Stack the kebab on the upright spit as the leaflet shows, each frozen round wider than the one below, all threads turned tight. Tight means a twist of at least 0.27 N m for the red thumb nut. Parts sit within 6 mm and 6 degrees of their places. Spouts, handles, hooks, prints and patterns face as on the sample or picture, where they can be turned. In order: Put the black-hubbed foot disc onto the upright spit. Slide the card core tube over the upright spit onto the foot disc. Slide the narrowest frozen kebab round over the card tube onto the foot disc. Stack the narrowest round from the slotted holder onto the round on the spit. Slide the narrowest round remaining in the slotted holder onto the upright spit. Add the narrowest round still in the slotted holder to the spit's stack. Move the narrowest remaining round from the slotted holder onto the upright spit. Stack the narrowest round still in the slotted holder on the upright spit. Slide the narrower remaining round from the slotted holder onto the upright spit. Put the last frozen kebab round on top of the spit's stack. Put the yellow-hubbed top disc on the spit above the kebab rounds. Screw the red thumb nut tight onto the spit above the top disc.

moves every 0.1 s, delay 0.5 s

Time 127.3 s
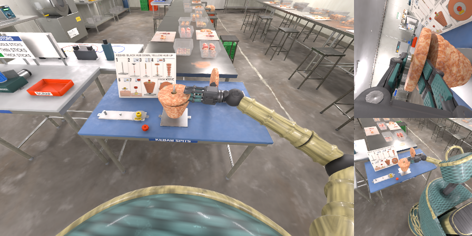C547 R510604391402505521505600499033e653620297 E506547

R515501497
R514503497
R512506497
R512507497500500499500
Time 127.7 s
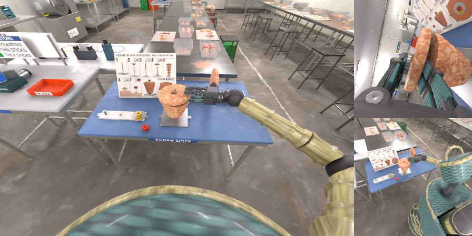C547 R511605391402505521505600499033e653621297 E506547

R516506498500500497500
R517501500501501493500
R514497504502501487500
R514494509502501482500
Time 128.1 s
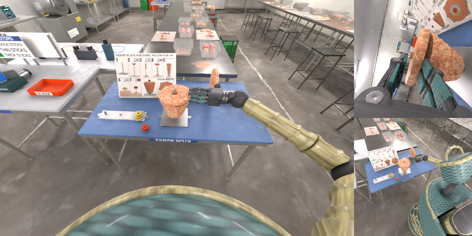C547 R516605390402504521504600499033e655621293 E506547

R516492514502502480500
R519490517503503480500
R519489519503503480500
R520488520502503480500
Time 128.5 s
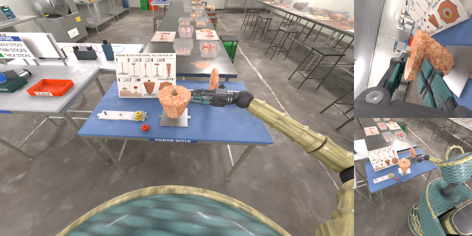C547 R522607389403511522511599500033e658619289 E506547

R520488521502503480500
R520488522502503480500
R519488522502503480500
R519487522502503480500e490474517
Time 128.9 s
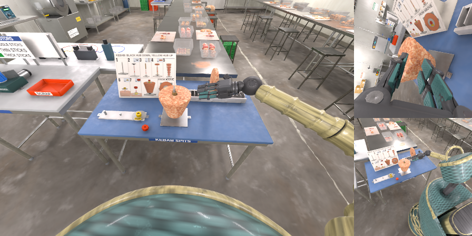C547 R530604396411536526539592503033e663600293 E506547

R518488522503504481500e490476516
R516490521503504481500
R516491521502504480500
R514491520502503480500
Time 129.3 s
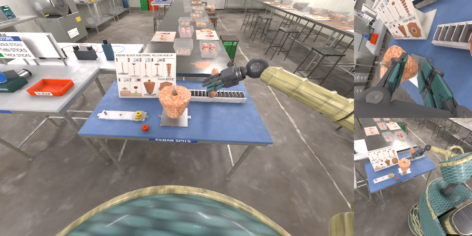C547 R539599405426559531564577504033e662584298 E506547

R513492519502503480500
R512493518503504481500
R510495516503504481500
R508498514502503480500e482482517
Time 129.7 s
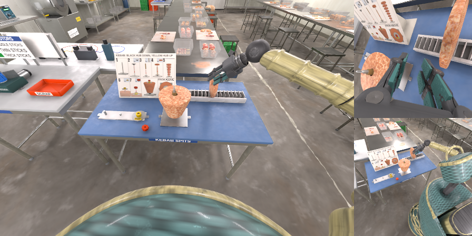C547 R547594415447576538583556503033e658573305 E506547

R506499513502503480500
R504501510502503483500
R502502506501503487500
R500503503501502492500
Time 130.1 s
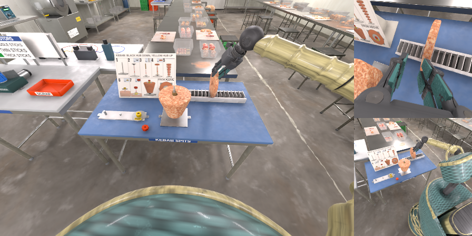C547 R553591423473586543595531499033e651562312 E506547

R499502502501500496500
hold
R499500499
hold
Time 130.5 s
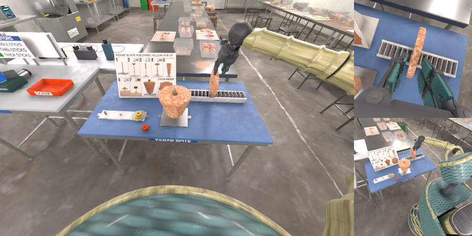C547 R556590428498589546600505495033e644554318 E506547

hold
hold
R500501500
hold
hold
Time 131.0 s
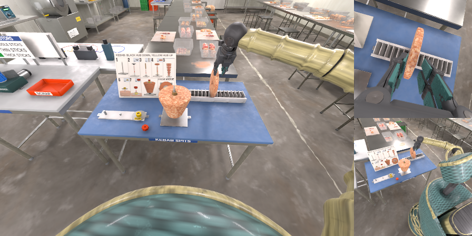C547 R556591429503588547600500495033e642552320 E506547

hold
R499508503
R500517507499501500500
R500524511
R500523512
R500518509
